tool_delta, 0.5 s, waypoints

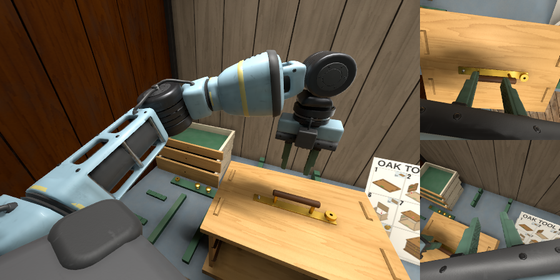R 451 65 336, -13 72 68, 98 0 19, 34. L 205 257 306, 2 100 -1, 88 -2 -48, 38. Base. Head 37 31. Camera 597, 0 52 86, 100 0 0

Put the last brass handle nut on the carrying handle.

R500500499 L525338528499501486503 B500500500 E499500
